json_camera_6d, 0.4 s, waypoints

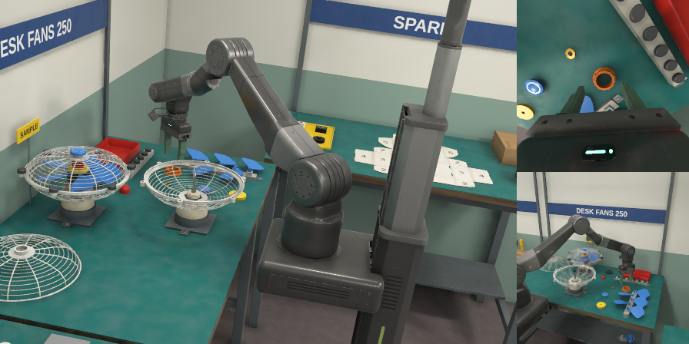R -281 -59 2108, -12 91 39, -65 -37 67, 68. Base. Camera 865, 12 -91 -39
{"arm": {"position": [-0.281, -0.059, 2.108], "rotation": [-0.754, 0.173, -0.634, -0.646, -0.369, 0.668], "gripper": 0.068}, "base": [0.000, 0.000, 0.000]}

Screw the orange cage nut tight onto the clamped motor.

{"arm": {"position": [-0.287, -0.014, 2.132], "rotation": [-0.754, 0.172, -0.633, -0.646, -0.368, 0.669], "gripper": 0.068}, "base": [0.000, 0.000, 0.000]}
